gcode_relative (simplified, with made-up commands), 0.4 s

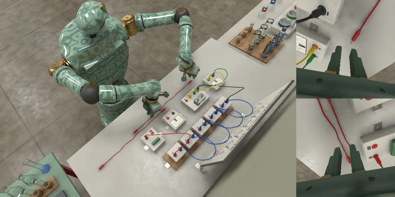R 543 -21 864, 5 -26 -96, 99 -10 8, 18. L 536 343 863, 8 31 -95, -97 -19 -15, 18. Base. Camera 968 -283 1854, -44 28 -85, 68 73 -11

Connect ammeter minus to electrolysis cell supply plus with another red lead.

T1 G91 G1 X-10.6 Y-52.4 Z-11.8 A-13.0 B3.4 C3.0 S18.3
T2 G91 G1 X-8.2 Y-23.3 Z-9.9 A12.2 B7.7 C-6.4 S18.3
